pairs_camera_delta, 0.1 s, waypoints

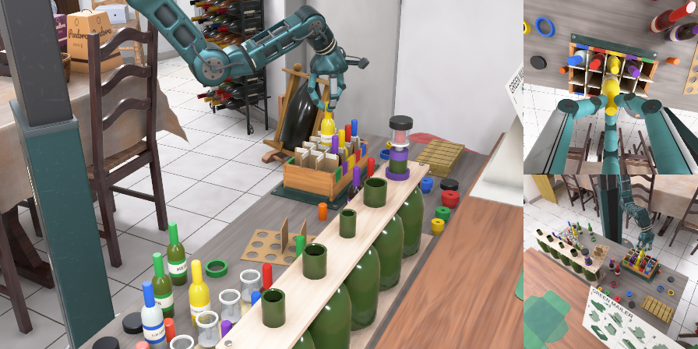R 178 -185 1547, 4 90 44, -77 31 -56, 11, tips 0 -14 151, 12 7 151, -12 7 151. Base. Camera 751, -4 -90 -44

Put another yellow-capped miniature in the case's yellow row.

position x=+1 y=+47 z=+22 rotation rx=+0.0 ry=+0.1 rz=-0.1 grip=-2 thumb thumb_x=+0 thumb_y=+20 thumb_z=-12 index index_x=-26 index_y=-15 index_z=-19 middle middle_x=+26 middle_y=-15 middle_z=-19 | base forward=+0 left=+0 turn_left=+0.0
